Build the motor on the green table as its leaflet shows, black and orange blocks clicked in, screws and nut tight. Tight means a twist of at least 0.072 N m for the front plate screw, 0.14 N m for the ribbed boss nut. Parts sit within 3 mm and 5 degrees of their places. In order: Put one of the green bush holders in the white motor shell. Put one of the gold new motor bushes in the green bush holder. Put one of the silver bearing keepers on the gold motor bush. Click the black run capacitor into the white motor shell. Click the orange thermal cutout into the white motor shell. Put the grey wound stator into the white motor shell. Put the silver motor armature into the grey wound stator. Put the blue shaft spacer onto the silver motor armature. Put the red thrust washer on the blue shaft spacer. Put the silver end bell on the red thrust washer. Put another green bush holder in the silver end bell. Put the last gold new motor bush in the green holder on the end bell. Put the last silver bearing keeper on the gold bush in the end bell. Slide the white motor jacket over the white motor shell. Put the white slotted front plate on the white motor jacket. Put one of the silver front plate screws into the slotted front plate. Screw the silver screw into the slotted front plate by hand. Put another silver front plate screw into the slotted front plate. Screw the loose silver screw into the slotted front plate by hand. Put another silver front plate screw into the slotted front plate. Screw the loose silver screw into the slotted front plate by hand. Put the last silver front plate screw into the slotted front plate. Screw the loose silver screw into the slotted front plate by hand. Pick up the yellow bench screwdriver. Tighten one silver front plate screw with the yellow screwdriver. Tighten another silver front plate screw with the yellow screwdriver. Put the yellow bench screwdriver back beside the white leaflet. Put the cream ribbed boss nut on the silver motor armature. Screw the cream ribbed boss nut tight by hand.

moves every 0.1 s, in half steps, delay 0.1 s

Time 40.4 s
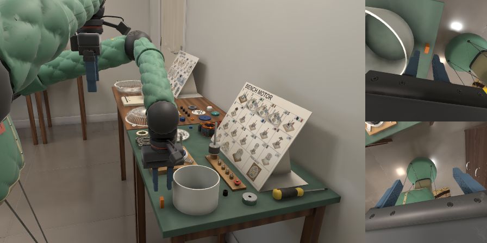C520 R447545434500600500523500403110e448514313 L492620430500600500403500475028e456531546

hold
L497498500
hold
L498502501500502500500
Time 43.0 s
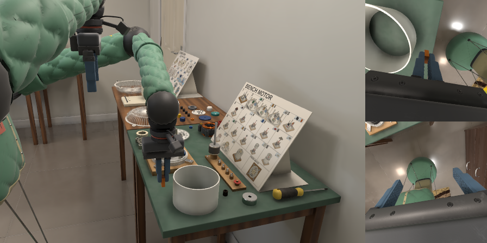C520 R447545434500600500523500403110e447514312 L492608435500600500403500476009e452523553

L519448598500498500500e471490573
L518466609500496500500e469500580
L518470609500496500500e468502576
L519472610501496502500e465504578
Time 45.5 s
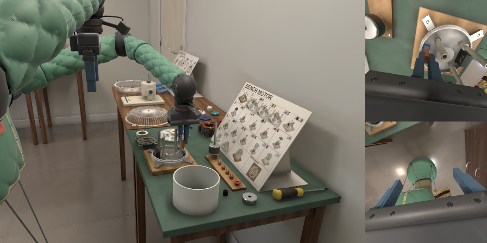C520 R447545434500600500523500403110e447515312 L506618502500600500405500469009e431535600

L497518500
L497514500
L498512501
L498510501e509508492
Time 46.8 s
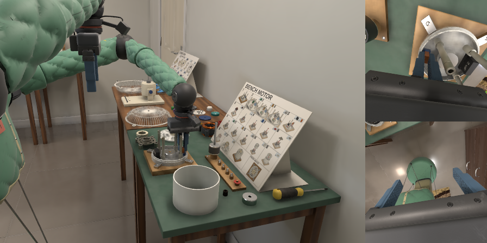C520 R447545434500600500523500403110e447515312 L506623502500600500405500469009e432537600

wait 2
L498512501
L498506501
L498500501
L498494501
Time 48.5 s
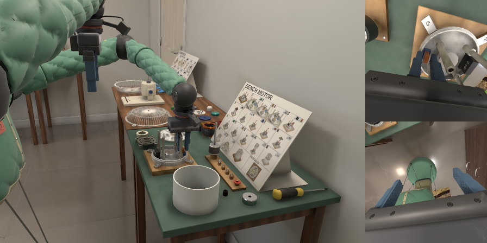C520 R447545434500600500523500403110e447515312 L506623502500600500405500469018e431537600

L498422501e493466495
L497400500
L497404505500498500500
L508418527
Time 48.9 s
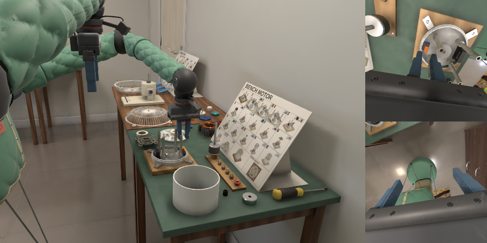C520 R447545434500600500523500403110e447515312 L506605502500600500405500469018e428529600

L522436553500496500540e484484512
L533462577500494500540e483496517
L539484588500494500540e486510520
L543496598500494500540e487524525
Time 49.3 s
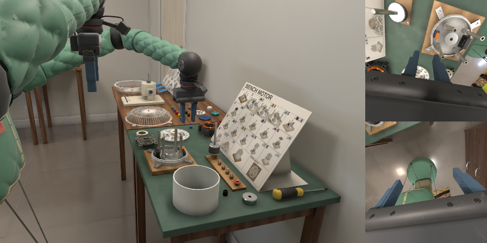C520 R447545434500600500523500403110e447515312 L512597516500600500406500466052e423527605

L543496598500496500540e487522522
L543496598500496500537e490522519
L542496596500494500500e493518514
L543496598502494499500e496520511
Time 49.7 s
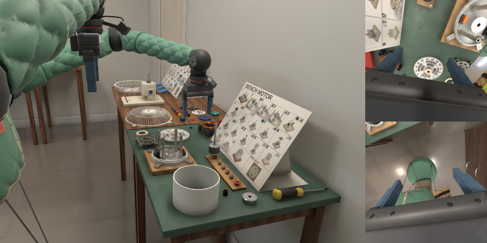C520 R447545434500600500523500403110e447515312 L522596536499600500407499463096e419530610

L543500598502494499500e499522508
L542512594e507528505
L541528589500496500500e510532502
L536550580502494499500e514542501
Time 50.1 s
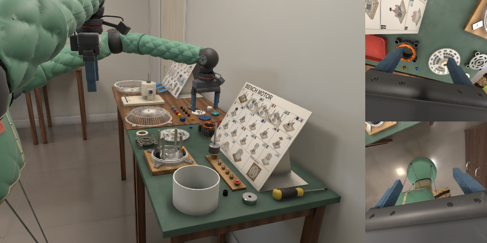C520 R447545434500600500523500403110e447515312 L531599555499600500408499460096e418534613

L531566572500494497500e516544500
L523570557500496497500e517544498
L518562548502496499500e517542496
L511542528e519532491
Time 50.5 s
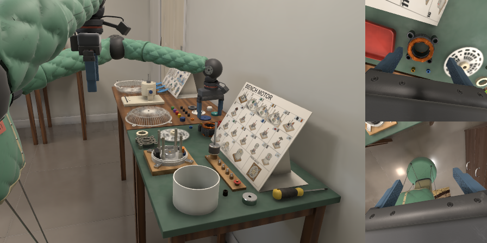C520 R447545435500600500523500403110e447515312 L537613568500600500410500456096e419541614

L506524516500498500500e513522491
L502508506
hold
L497496500
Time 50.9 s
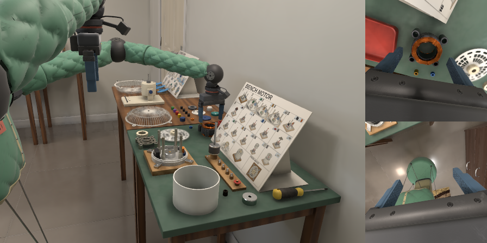C520 R447545434500600500523500403110e447515312 L538617570500600500410500456096e419543614

hold
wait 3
L499496498
hold
hold
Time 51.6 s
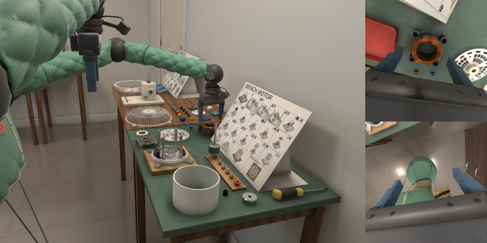C520 R447545434500600500523500403110e447515312 L538617570500600500410500456096e419543614

hold
L496520501
L494544500
L494558500
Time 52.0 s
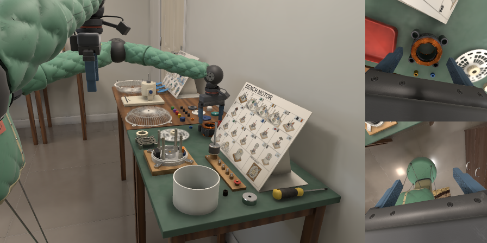C520 R447545434500600500523500403110e447515312 L537621570500600500410500456096e420545614

L496550501e516528491
L496532501
L497512500
hold
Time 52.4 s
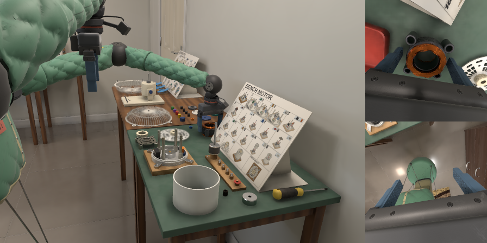C520 R447545434500600500523500403110e447515312 L537629570500600500410500456096e420548615

L497498500
L497498500500500500460
L497498500500500500460
L499498498500500500460
L499496498500500500460
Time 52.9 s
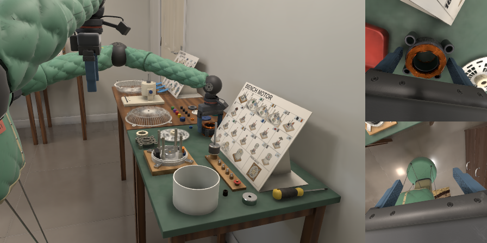C520 R447545434500600500523500403110e447515312 L537629570500600500410500456079e420548615

L497496500500500500490
L497496500500500500490
L497496500500500500490
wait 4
L499478498
L499454498
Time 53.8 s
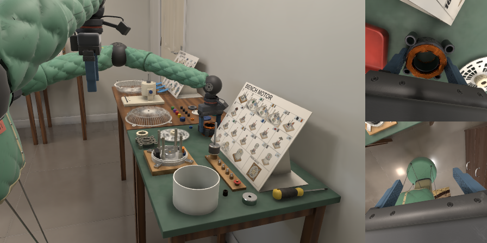C520 R447545434500600500523500403110e447515312 L537629570499600500410499456078e420548615

L499416498e506476489
L495390497502502499500e504464489
L492376491502504499500e502458487
L490380485499504498500e504458486
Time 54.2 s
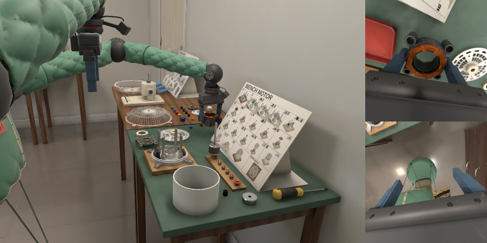C520 R447544434500600500523500403110e447515312 L536610569500600501410500457078e418540615

L486390478499504498500e505460485
L478398466500504500500e504460483
L464424444500506500500e504470486
L451454423e504480489
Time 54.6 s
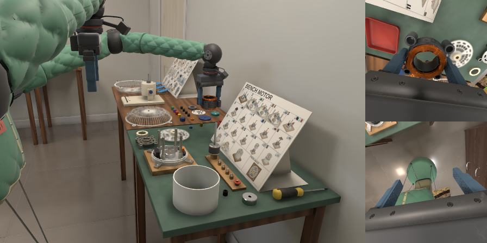C520 R447545434500600500523500403110e447515312 L532591562500600500408500460078e415531614

L444480411500504500500e508490491
L443492407500504500500e511492488
L443500407498504501500e512494487
L441504405498504501500e517496483
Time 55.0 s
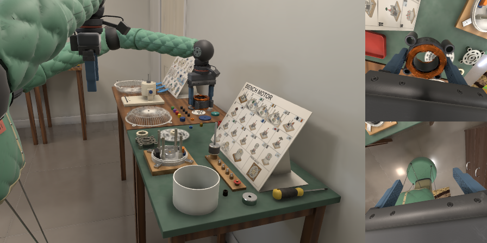C520 R447545434500600500523500403110e447515312 L521590543500600500407500462078e415527613

L443502407500504500500e520496480
L441500408500504500500e521496479
L440500407500506500500e524496476
L440502407e527496474
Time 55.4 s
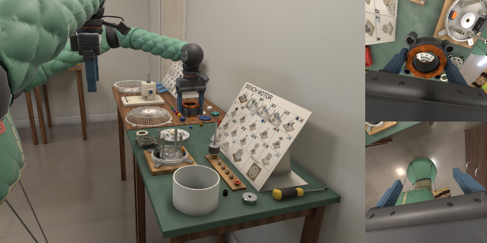C520 R447545434500600500523500403110e447515312 L509592524500600500406500465078e417525611

L443502407498504501500e529494469
L441502408498504501500e531494465
L449500417500504500500e531494465
L455500430500504500500e528498471
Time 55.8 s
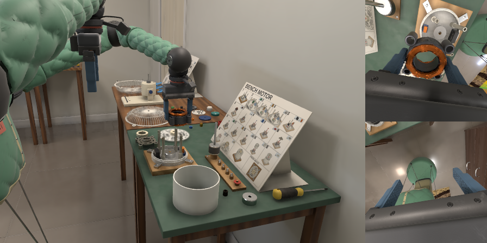C520 R447545434500600500523500403110e447515312 L498593505500600501405500468078e421523605

L468498451e523500477
L480496475e517506486
L492494491e511504491
L496494498
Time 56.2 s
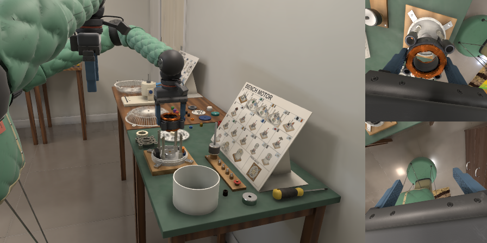C520 R447545434500600500523500403110e447515312 L493594498500600500405500469078e423522602

hold
hold
L496514501
L497532503499502498500
L497534503
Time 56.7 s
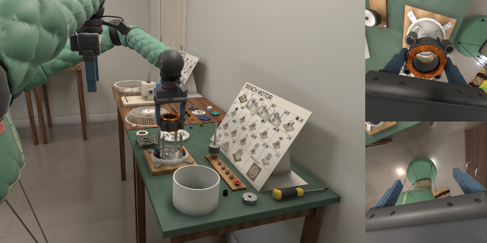C520 R447545434500600500523500403110e447515312 L493597498500600500405500469078e424524602

L498524501
L496536501e516522491
L496556501e518530493
L497566500e520538493
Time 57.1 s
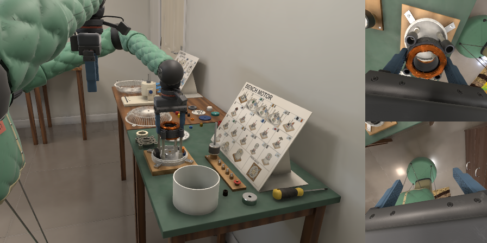C520 R447545434500600500523500403110e447515312 L493606498500600500405500470078e426528602

L498564501e522540492
L498546501e518530493
L497522503500500500500
L496502501
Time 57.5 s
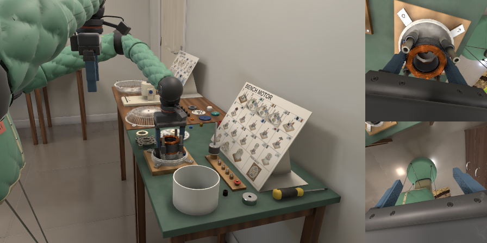C520 R447545434500600500523500403110e447515312 L494618498500600500405500470078e428533602

L497496500
hold
hold
L498500501500500500510
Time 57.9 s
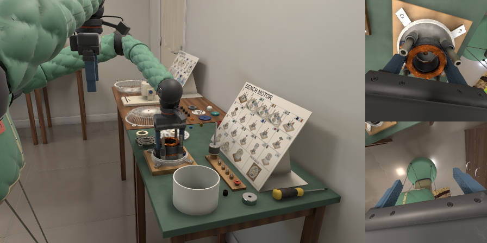C520 R447545434500600500523500403110e447515312 L493619498500600500405500470078e428533602

L498500501500500500509
hold
hold
hold
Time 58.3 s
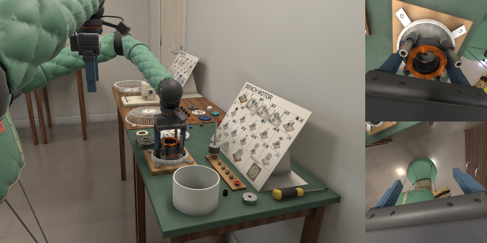C520 R447545434500600500523500403110e447515312 L494619498500600500405500470087e428533602

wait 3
L497498503
hold
hold
L497496503
hold
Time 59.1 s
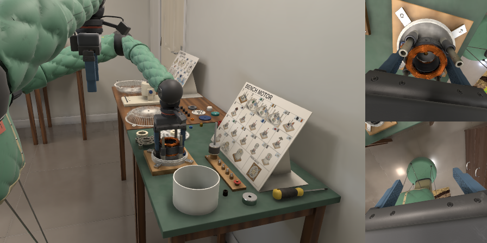C520 R447545434500600500523500403110e447515312 L493619498500600500405500470087e428533602

hold
L497466500
L497436500
L497418500e492468497
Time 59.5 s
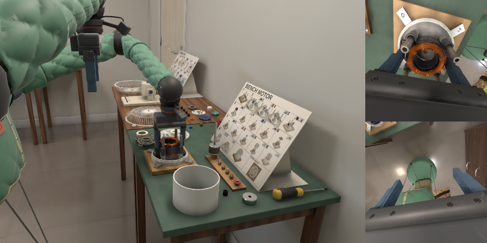C520 R447545434500600500523500403110e447515312 L493613498500600500405500470087e427531603

L500420503500498500500e492468494
L511424504500484500500e496470490
L527432506500472500460e502474485
L548446509500464500460e513480475
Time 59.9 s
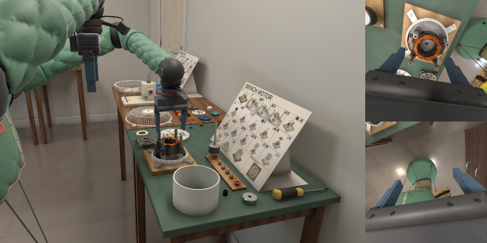C520 R447544434500600500523500403110e447515312 L496598499500600500408500460081e425523601

L562464510500464500460e522492470
L571470512500462500472e526498466
L574474512500464500500e529500464
L574478512500464500500e531502462
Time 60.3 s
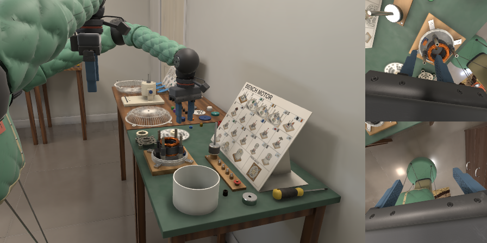C520 R447545434500600500523500403110e447515312 L510591501499600500422499438032e428520596

L574480512500464497500e532504461
L574486512500464497500e536506456
L576488514502464499500e536510456
L570492510500466500500e536514456
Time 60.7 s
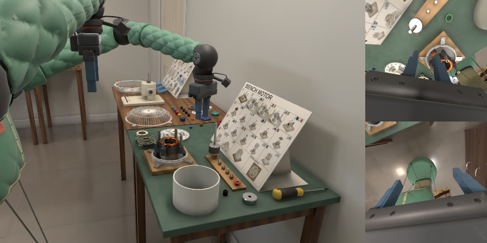C520 R447545434500600500523500403110e447515312 L526589503500600500440500420032e433520588

L559496510499470498500e532514461
L539498508500480497500
L522496507500488497500
L507496502
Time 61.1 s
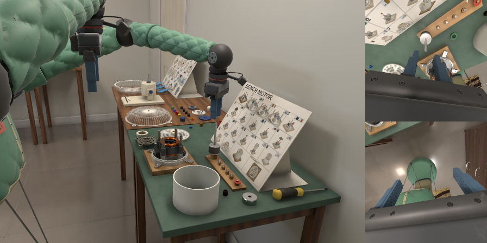C520 R447545434500600500523500403110e447515312 L536589504500600500454500411032e437520584

hold
hold
hold
L498528501
L498560501
